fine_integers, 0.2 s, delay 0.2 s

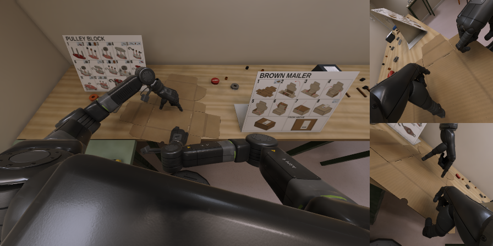R 272 112 18, 12 1 -99, 98 13 12, 29, tips 16 17 107, 16 78 108, 6 44 75, -10 40 66, -22 39 60. L 440 187 48, -1 4 -100, -15 99 4, 71, tips 15 12 123, 16 -104 124, 6 -44 74, -10 -40 66, -21 -39 59. Base. Head 14 59. Camera 58 19 595, 49 12 -86, 24 -97 0
27227,11189,1803,20207,22937,1321,2921,1629,1672,10688,1579,7802,10813,597,4383,7453,-982,3991,6640,-2167,3898,5995,43974,18683,4766,2375,-31226,-595,7134,1536,1239,12297,1560,-10404,12432,600,-4386,7415,-952,-4023,6591,-2121,-3916,5947,0,0,0,2376,10380

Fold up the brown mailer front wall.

27240,11080,1823,20217,22935,1337,2906,1637,1690,10691,1547,7816,10797,598,4383,7482,-985,3998,6670,-2152,3903,5998,42779,23852,1645,604,-31394,-37,7133,1534,1209,12325,1537,-10493,12398,602,-4387,7425,-957,-4022,6597,-2101,-3918,5956,-3,-9,3,2384,10365
